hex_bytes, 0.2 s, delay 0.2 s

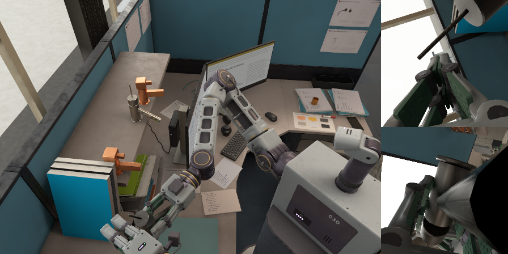R -117 708 339, -64 11 -76, 77 0 -64, 41. L -183 602 280, -75 21 63, 16 98 -13, 0. Camera 837, -1 71 71, 100 1 0

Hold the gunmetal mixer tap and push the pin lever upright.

8037FC807800800800B838808147FB800800800FFF
